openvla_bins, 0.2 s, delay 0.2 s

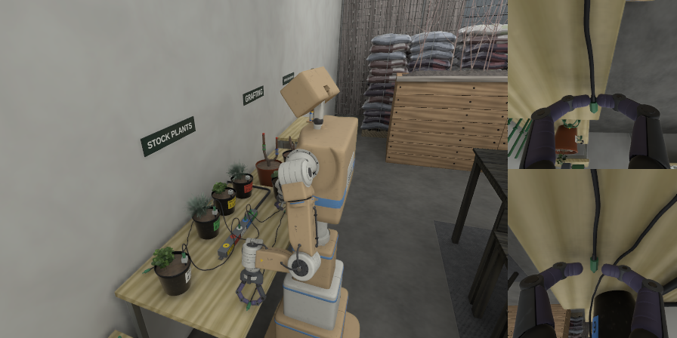R 192 255 1737, 14 70 70, -92 -17 35, 25, tips 0 -21 130, 0 21 130. L -17 537 1131, -8 99 9, 95 10 -30, 8, tips 0 14 129, 0 -10 130. Base. Camera 983, -5 -91 -42

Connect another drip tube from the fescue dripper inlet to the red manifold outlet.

128 131 129 128 128 128 52 128 128 128 128 128 128 128 128 128 128 128 128 0 128 128 128 128 128 128 128 128 128
